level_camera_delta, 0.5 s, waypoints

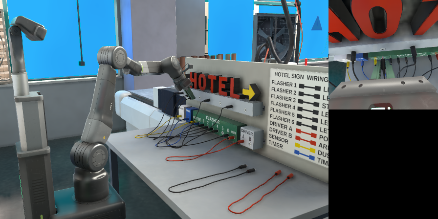R 145 302 1697, 51 82 26, 45 0 -90, 12. Base. Camera 1383, 0 21 98, 100 2 0

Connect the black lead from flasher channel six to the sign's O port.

R502501501500500500488
